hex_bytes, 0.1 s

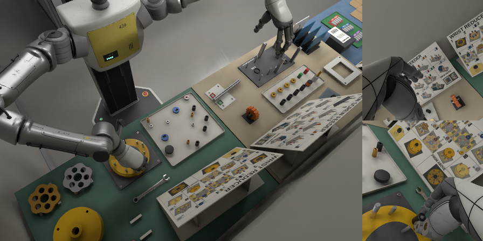R -131 968 300, 0 100 0, 88 0 -48, 4, tips 16 37 134, 17 66 135, 7 48 68, -11 47 60. L 333 620 655, 0 100 0, -60 0 80, 104, tips 9 10 133, 25 -112 135, 7 -113 135, -11 -113 131. Base. Camera 1025, 4 88 46, 100 -4 0

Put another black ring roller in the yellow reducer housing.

800800800800800800F35800800800800800800800800800800800800800800800800800800000800800800800800800800800800800800800800800800
